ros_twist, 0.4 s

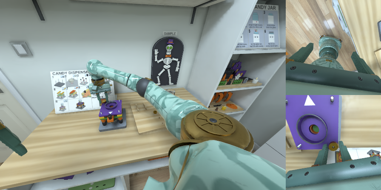R 613 -381 125, 0 0 -100, 60 80 0, 32. L 412 18 285, 0 0 -100, 0 -100 0, 110. Base. Head -60 32. Camera 144 -78 478, 43 -73 -53, -86 -51 0

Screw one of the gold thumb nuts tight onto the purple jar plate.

right_twist: {linear: {x: -0.003, y: 0.002, z: 0.000}, angular: {x: -0.01, y: -0.02, z: 2.01}}
right_gripper: {position: 0.016}
left_twist: {linear: {x: 0.000, y: 0.000, z: 0.000}, angular: {x: 0.00, y: 0.00, z: 0.00}}
left_gripper: {position: 0.110}
cmd_vel: {linear: {x: 0.000, y: 0.000}, angular: {z: 0.000}}
head: {pan: 0.00, tilt: 0.00}
